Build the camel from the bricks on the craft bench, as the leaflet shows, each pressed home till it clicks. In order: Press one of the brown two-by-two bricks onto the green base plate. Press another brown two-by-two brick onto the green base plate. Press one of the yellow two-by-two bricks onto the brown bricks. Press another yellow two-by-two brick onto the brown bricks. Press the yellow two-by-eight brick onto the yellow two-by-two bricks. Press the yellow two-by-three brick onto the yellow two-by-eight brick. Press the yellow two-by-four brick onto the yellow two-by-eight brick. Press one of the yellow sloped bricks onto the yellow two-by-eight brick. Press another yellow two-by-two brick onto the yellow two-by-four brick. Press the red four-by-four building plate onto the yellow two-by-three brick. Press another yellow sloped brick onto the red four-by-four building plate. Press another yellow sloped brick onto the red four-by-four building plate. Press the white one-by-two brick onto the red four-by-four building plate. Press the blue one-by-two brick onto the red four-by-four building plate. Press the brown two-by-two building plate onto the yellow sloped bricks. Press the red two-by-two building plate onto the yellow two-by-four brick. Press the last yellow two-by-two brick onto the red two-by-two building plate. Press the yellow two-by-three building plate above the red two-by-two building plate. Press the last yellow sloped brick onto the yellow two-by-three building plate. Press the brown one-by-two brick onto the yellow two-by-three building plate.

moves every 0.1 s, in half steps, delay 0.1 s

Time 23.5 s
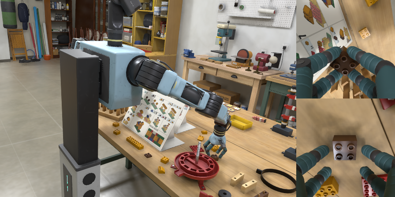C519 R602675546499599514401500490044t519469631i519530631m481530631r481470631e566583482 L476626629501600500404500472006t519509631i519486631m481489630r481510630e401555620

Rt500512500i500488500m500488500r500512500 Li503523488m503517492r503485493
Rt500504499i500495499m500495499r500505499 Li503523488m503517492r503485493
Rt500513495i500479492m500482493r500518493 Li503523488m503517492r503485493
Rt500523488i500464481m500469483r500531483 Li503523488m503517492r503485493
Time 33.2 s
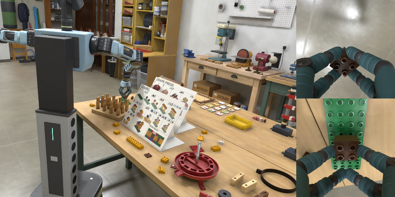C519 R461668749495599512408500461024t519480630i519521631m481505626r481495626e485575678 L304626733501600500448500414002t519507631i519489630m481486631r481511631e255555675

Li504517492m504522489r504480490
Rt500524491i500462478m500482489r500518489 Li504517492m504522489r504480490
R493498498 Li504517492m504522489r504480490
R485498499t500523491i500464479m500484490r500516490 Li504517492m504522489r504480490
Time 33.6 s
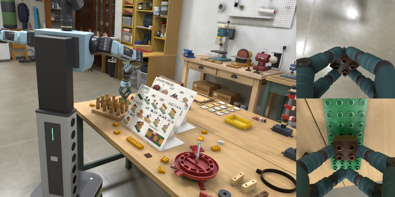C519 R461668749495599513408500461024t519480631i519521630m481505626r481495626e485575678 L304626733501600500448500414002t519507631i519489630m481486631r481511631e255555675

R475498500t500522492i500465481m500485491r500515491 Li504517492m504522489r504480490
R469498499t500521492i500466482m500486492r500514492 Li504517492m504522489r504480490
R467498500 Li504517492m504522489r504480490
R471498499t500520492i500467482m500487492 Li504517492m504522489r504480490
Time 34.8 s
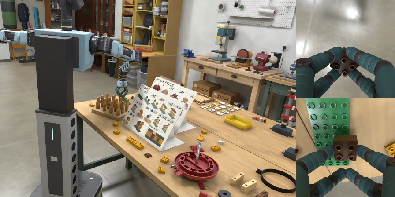C519 R454668749495599513408500461025t519479632i519520630m481505626r481495626e483576680 L304626733501600500448500414002t518507631i519489630m481486631r481511631e255555675

R507500527 Li504517492m504523489r504480490
R507500537501500498500t500519493i500470485 Li504517492m504523488r504480489
R507502539m500489494r500511494 Li504517492m504523488r504480489
R508502541501500496500 Li504517492m504523488r504480489
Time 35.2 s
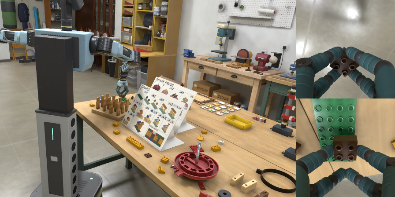C519 R455668753495599513408501460025t519479632i519520630m481506626r481494626e480577682 L304626733501600500448500414002t518507631i519489630m481486631r481512631e255555675

R508504535 Li504517492m504523488r504480489
R506508523501500498500 Li504517492m504523488r504480490
R504512509 Li504517492m504523488r504480490
R502516501 Lt498489495i504517492m504523488r504480490
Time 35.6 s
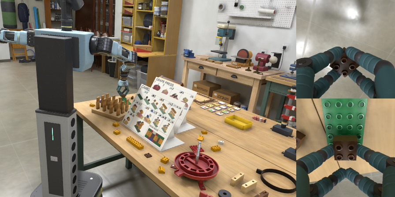C519 R456669759496599513408502460025t519479632i519520630m481506626r481494626e475578685 L304626733501600500448500414002t518507631i519489630m481486631r481512630e255555675

R501516498i500471486 Li504517492m504523488r504480490
R500514498 Li504517492m504523488r504480490
R500510498 L501498498i504517492m504523488r504480490
R501508498 Li504517492m503523488r504480490
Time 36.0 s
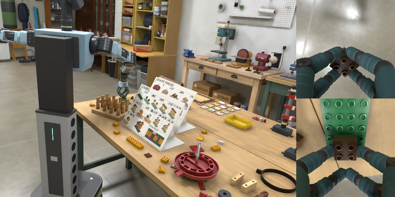C519 R456672759497599514408502460025t519479632i519520630m481506626r481494626e473580686 L304626733501600500448500414002t518507631i519489630m481486631r481512630e255555675

R501508498 Li504516492m503523488r503480490
R501510498 Li504516492m503524488r503480490
R500512498 Li504516492m503524488r503480489
R500516498 Li504516492m503524488r503480489
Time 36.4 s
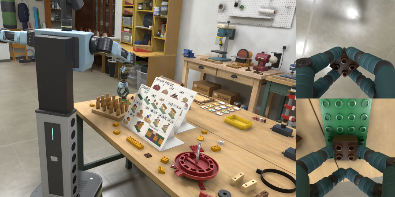C519 R456673759497599514408502460025t519479632i519520630m481506626r481494626e472581686 L304626733501600500448501414002t518507631i519489630m481486631r481512630e255555675

R501518498 Li504516493m503523488r503480490
R501516496 Li503517492m503523488r503481490
L502498500i503517492m503523488r503481490
Rt500520493i500470485m500488493r500512493 Li503518492m503523489r503481491
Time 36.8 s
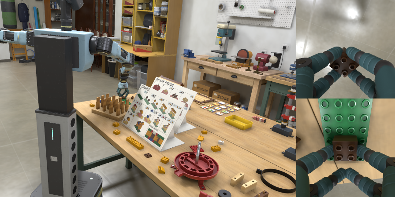C519 R456674759497599514408503460025t519479631i519520630m481506626r481494626e470582687 L303626733501600500448501414003t518508631i519488630m481486631r481511630e255555675

Rt500521492i500469484m500487492r500513492 Li503518492m503523489r503481491
Li503518492m503523489r503481491
Rt500518493i500473487m500488493r500512493 Lt499488494i503518491m503523488r503481490
R501506498t500508498i500488496m500495498r500505498 Li503518492m503523488r503481490
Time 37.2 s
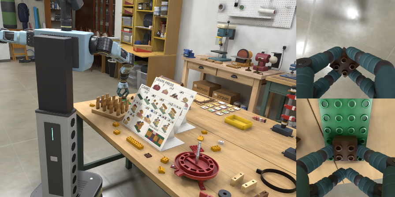C519 R456674759497599513408503460024t519479631i519520630m481505626r481495626e470582687 L303626733501600500448501414003t518508631i519488631m481486631r481511630e255555675

R501502498t500499500i500501500m500501500r500499500 Li503518491m503523488r503481490
R501498498t500497500i500503500m500503500r500497500 Li503518492m503523489r503481491
R501496498t500495500i500504500m500504500r500496500e506492501 Li503518492m503522489r503481491
R501490498t500489500i500512501m500517503r500483503e506488501 Li503518492m503522489r503481491
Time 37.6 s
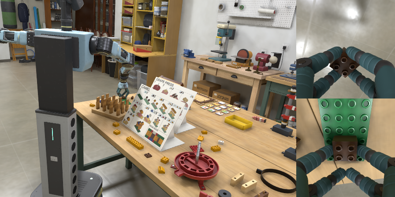C519 R456674759497599513408503460030t519476631i519523630m481508627r481492627e471582686 L304626733501600500448500414003t519508631i519488631m481487630r481511630e255555675

R501482496t500492500i500513501m500519504r500481504 Li503518492m503522489r503481491
R503466495500518500500t500496500i500507501m500518504r500482504 Li503518492m503522489r503481491
R505452497500542500500i500501500m500511502r500489502 Li503518492m503522489r503481491
R509440496498568500500t500501500i500498500m500506501r500494501 Li503518491m503522489r503481490
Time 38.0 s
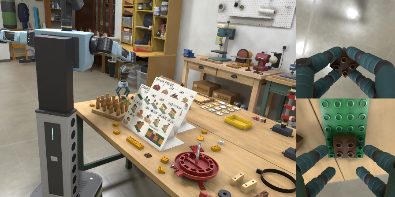C519 R456671759498599514407503464048t519468631i519533631m481526630r481474630e473579686 L304626733501600500448500414003t519508631i519488631m481487630r481511630e255555675

R511434495498584500500i500498500 Li503518491m503522489r503481490
R511432495498596500500m500502500r500498500e519464502 Li503518491m503522489r503481490
R511434495498600500500e512466505 Li503518492m503522489r503481491
R511440495497602503500e506470507 Li503518492m503522489r503481491
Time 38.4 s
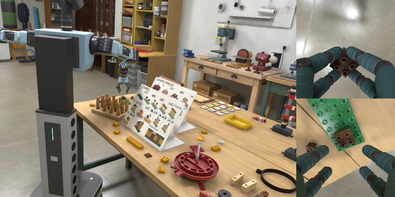C519 R458661759504599513400502510046t519469631i519531631m481530631r481470631e477574686 L304626733501600500448500414003t519508631i519488631m481487630r481511630e255555675

R511444495497602503500 Li503518492m503522489r503481491
R511446495497604503500 Li503518491m503522489r503481491
R511448495499604502500 Li503518491m503522489r503481491
R511450495499604502500 Li503518491m503522489r503481491
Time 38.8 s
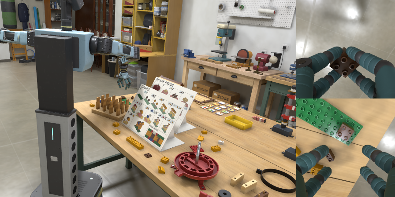C519 R460652758508599507421502562045t519469631i519531631m481530631r481470631e478570686 L304626733501600500448500414003t519508631i519488631m481487630r481511630e255555675

R511452495499602502500e496480509 Li503518491m503522489r503481491
R509452496499602502500 Li503518492m503522489r503481491
R509452496499602504500 Li503518492m503522489r503481491
R509454496501604504500 Li503518491m503522489r503481490
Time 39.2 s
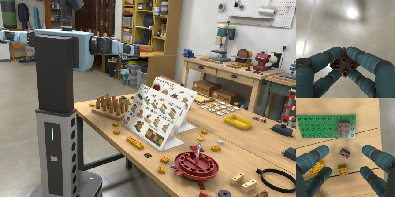C519 R462644758509600501467502595045t519469631i519531631m481530631r481470631e479567687 L304626733501600500448500414003t519508631i519488631m481487630r481511630e255555675

R511454495501604504500 Li503518491m503522489r503481490
R511456495501602504500 Li503518491m503522489r503481491
R511456495501602504500e502484501 Li503518491m503522489r503482491
R511454495500602502500e502482501 Li503518491m503522489r503482491
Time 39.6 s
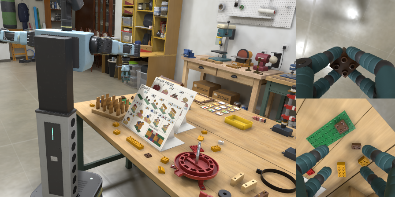C519 R463637758507600497524501597045t519469631i519531631m481530631r481470631e479565687 L304626733501600500448500414004t519508631i519488631m481487630r481511630e255555675

R511454495502602501500e507480496 Li503518491m503522489r503482491
R511454493502604501500 Li503518491m503522489r503482491
R511454493502604501500 Li503518491m503522489r503482491
R511452493502602501500 Li503518491m503522489r503482491
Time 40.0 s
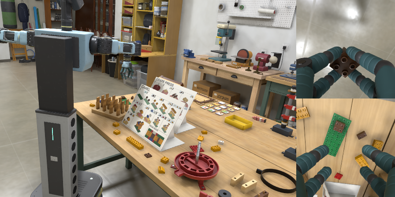C519 R465630757503600495573501569045t519469631i519531631m481530631r481470631e481562686 L304626733501600500448500414004t519508631i519488631m481487630r481511630e255555675

R511450495502602501500 Li503518491m503522489r503482491
R511450495504602501500e513482493 Li503518491m503522489r503482491
R511450493504604499500e513478493 Li503518491m503522489r503482491
R511448493504602499500e514476488 Li503518491m503522489r503482491
